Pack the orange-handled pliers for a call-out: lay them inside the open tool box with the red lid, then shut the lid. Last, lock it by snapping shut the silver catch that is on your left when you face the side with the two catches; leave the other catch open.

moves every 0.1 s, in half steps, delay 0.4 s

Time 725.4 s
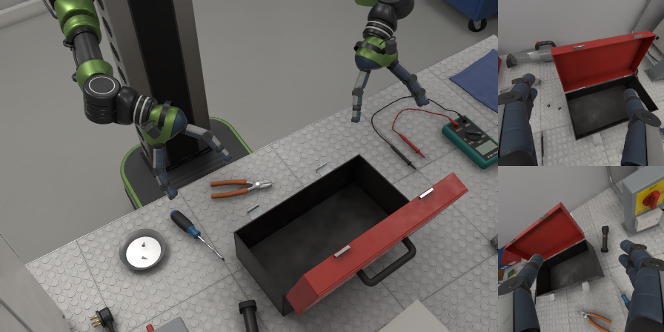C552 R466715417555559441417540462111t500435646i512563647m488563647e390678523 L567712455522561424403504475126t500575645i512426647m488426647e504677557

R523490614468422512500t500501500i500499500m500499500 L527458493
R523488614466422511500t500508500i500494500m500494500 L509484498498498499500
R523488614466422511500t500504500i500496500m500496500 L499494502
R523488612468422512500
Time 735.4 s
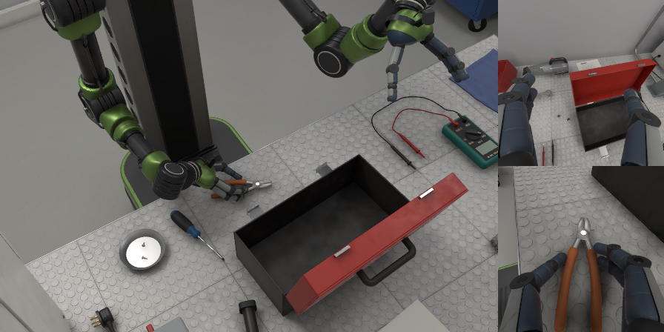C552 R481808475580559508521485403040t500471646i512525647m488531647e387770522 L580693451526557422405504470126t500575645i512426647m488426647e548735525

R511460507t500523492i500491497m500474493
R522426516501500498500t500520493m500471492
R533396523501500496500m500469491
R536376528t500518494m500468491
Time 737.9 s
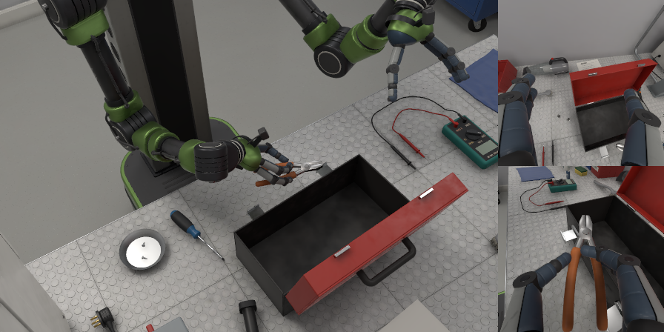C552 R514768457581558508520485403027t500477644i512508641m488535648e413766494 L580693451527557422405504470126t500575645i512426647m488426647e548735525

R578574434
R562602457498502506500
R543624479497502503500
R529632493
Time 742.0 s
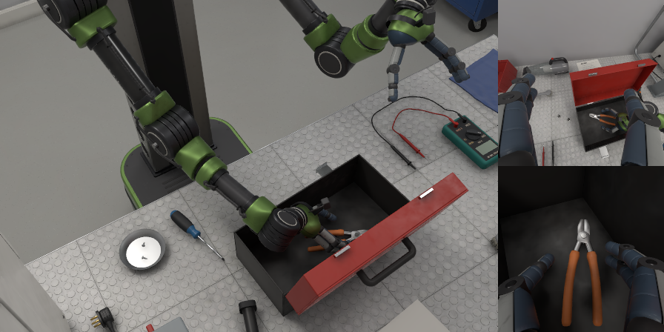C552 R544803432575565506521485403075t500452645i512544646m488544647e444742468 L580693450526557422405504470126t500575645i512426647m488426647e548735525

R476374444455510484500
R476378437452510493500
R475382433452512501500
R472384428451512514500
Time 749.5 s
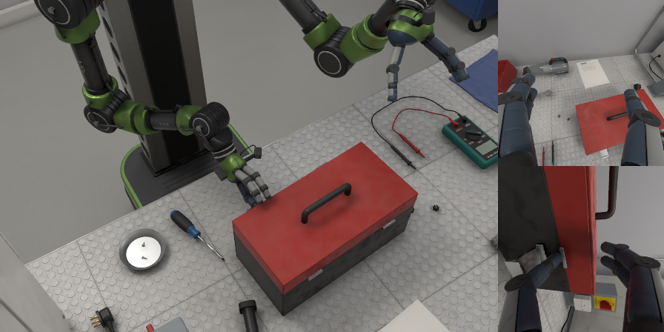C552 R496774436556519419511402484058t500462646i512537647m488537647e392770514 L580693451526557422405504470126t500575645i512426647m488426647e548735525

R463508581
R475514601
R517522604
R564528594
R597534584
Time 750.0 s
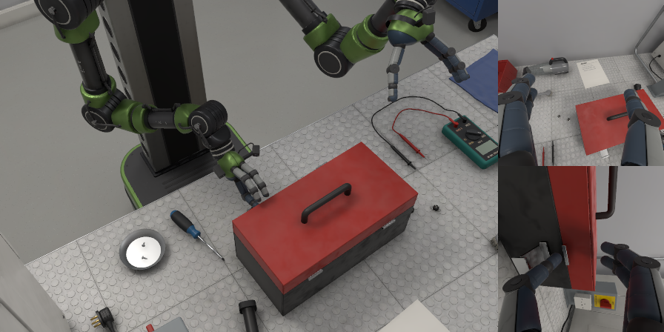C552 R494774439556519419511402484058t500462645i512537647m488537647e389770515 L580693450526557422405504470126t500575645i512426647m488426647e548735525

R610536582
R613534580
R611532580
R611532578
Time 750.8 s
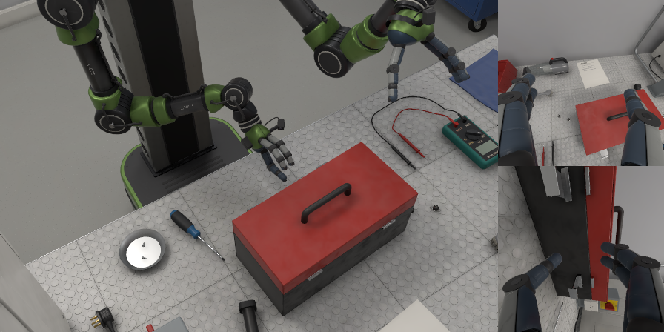C552 R514783468556519419511402485058t500462645i512537647m488537647e399770513 L580693451526557422405504470126t500575645i512426647m488426647e548735525

R549466474
R524450480
R511442489
R506444491t500500501
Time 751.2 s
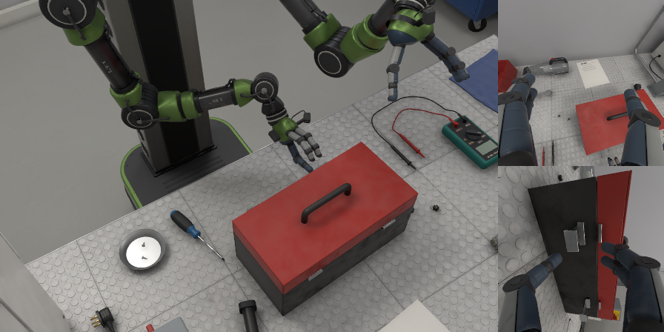C552 R532787476556519419511402485058t500462645i512537647m488537647e417768514 L580693451527557422405504470126t500575645i512426647m488426647e548735525

R507452489
R508462486
R506472485
R505482489
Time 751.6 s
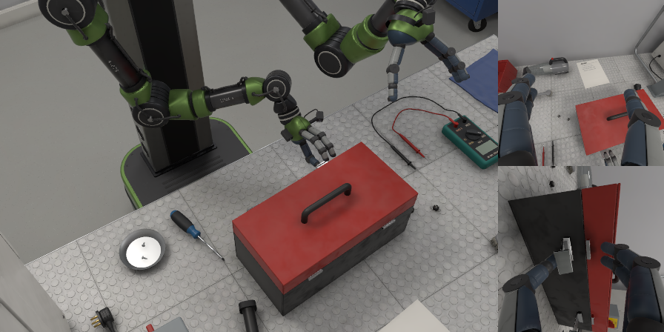C552 R538781473556519419511402484058t500462645i512537647m488537647e423766513 L580693451526557422405504470126t500575645i512426647m488426647e548735525

hold
hold
hold
Rt500502499
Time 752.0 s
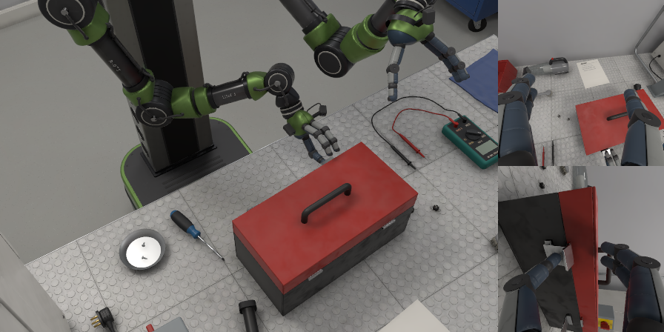C552 R540774471556519420511402484059t500461646i512537647m488537647e426765513 L580693451526557422405504470126t500575645i512426647m488426647e548735525

hold
R491496510t500492499i500509500m500509500
R477490531t500481500i500517500m500517500
R460478555509502498500t500478500i500519500m500519500
R447460573522506496500t500486500
R444444576539510492500t500495500
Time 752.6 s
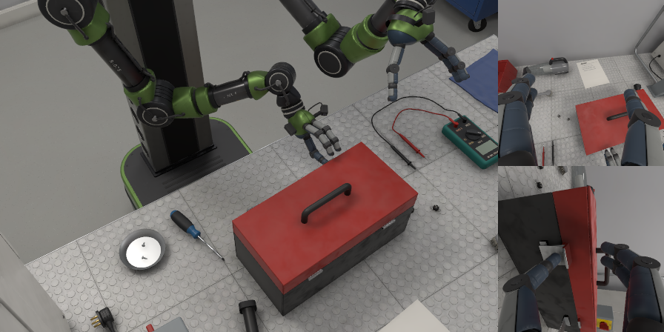C552 R540773470556520419511402484059t500461645i512537647m488537647e427765513 L580693451526557422405504470126t500575645i512426647m488426647e548735525

R450434569550514491500
R460434555552514491500
R470442542548512492500
R478460529535508495500
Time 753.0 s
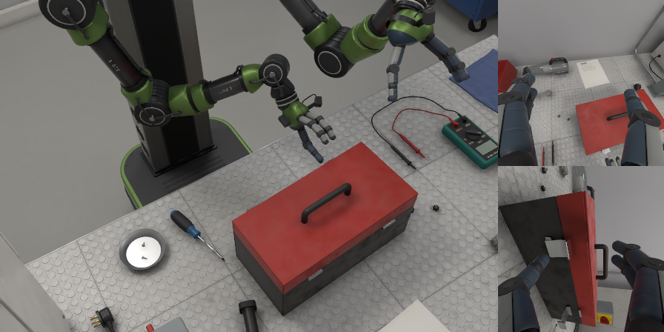C552 R535770477555522420510403480097t500441645i512555647m488555647e423766514 L580693451526557422405504470126t500575645i512426647m488426647e548735525

hold
hold
hold
hold
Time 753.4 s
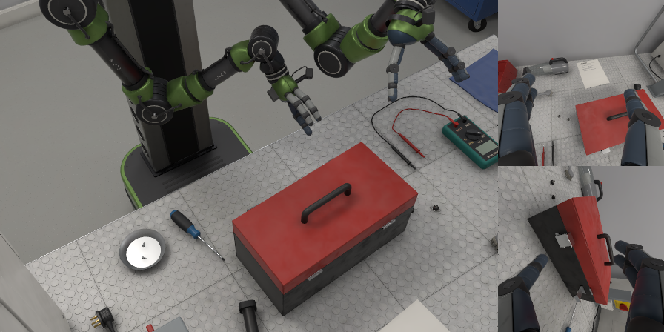C552 R528760487552542425503412453100t500440646i512557647m488557647e425765515 L580693451526557422405504470126t500575645i512426647m488426647e548735525

hold
hold
hold
hold
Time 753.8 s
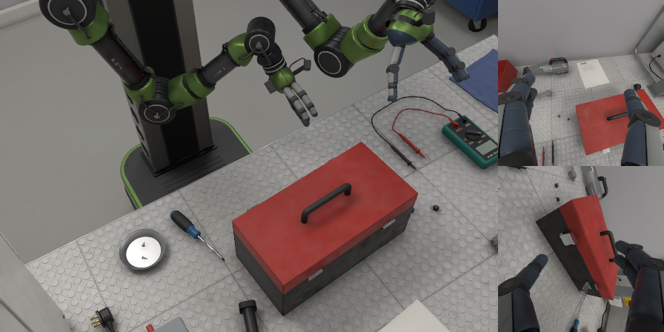C552 R527758489551547428501416446100t500440646i512557647m488557647e427764515 L580693451526557422405504470126t500575645i512426647m488426647e548735525

hold
hold
hold
hold
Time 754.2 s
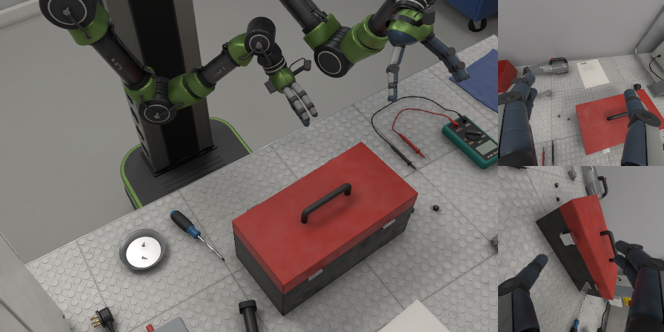C552 R527758489551547428501416446100t500440646i512557647m488557647e427764515 L580693451526557422405504470126t500575645i512426647m488426647e548735525

hold
hold
hold
hold
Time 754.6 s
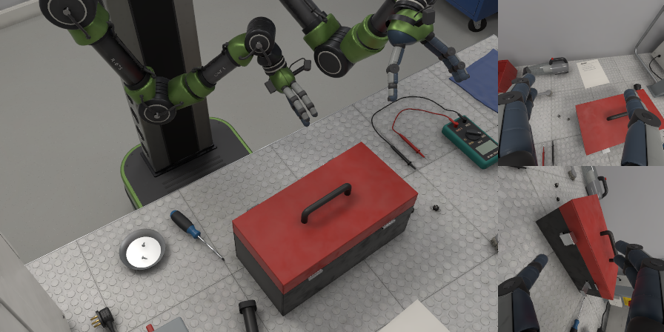C552 R527758489551547428501416446100t500440646i512557647m488557647e427764515 L580693451526557422405504470126t500575645i512426647m488426647e548735525

done
